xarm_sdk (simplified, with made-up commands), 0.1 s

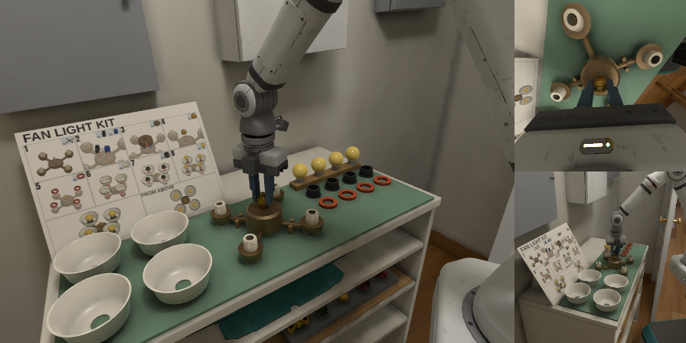R 524 -107 91, 0 -1 -100, -100 4 0, 24. Base. Camera 216 378 429, 49 -76 -43, -85 -52 -7
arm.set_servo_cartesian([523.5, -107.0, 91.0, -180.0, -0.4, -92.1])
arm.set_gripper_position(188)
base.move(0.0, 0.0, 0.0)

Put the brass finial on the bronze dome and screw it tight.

arm.set_servo_cartesian([523.6, -107.0, 91.8, -179.8, 0.1, -121.1])
arm.set_gripper_position(0)
base.move(0.1, 0.0, 0.0)
